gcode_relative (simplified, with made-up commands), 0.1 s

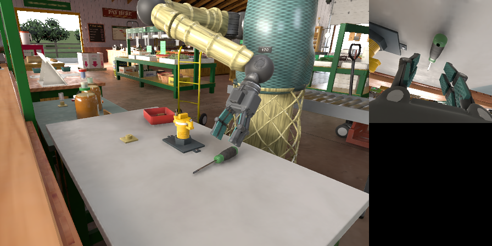R 746 17 75, 54 -21 -81, 36 93 0, 59. Camera 1374 209 331, -84 -45 -32, -48 88 2

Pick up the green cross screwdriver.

G91 G1 X-0.3 Y0.6 Z-0.2
